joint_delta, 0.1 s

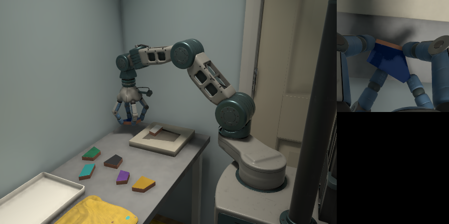R joints 43 -37 38 70 1 71 -56, 655 -159 64, 0 0 -100, 64 77 0, 73, tips 0 -46 157, 32 0 157, 0 45 157, -25 0 155. Torso joints 470. Camera -19 801 579, 42 -82 -38, -89 -45 -2

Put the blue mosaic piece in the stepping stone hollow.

R516482437600497466713485t500510498i488500496m500487497r507500497
